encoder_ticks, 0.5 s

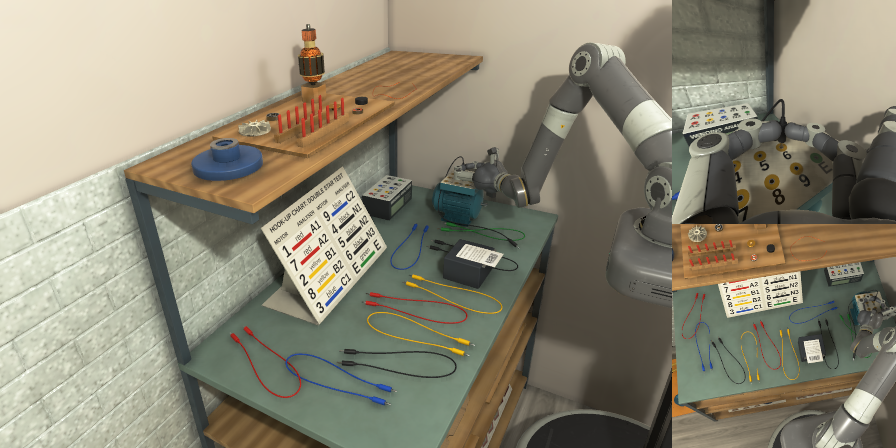R joints 49 57 15 116 19 -90 105, 656 -399 184, 84 -53 -7, -53 -85 0, 4, tips 0 -16 159, 30 126 156, 0 11 160, -30 126 156. Torso joints 850. Base. Camera 160 1200 910, 47 -73 -49, -86 -51 -6
2606,2693,2223,3364,2267,1020,3245,4,0,-16,159,30,126,156,0,11,160,-30,126,156,850,0,0,2048

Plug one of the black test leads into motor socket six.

2608,2708,2223,3361,2268,1008,3247,0,0,1,148,30,126,156,0,-15,140,-30,126,156,849,0,0,2048
